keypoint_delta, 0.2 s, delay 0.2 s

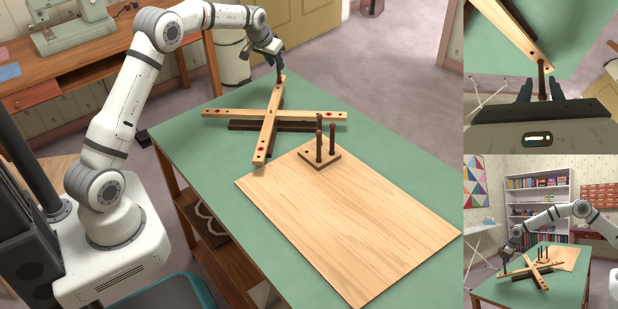R 54 729 1286, 29 91 30, -71 0 71, 34. Base. Camera 873, -9 65 75, 99 14 0

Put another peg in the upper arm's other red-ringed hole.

R503467418501501496504501499 B500500500
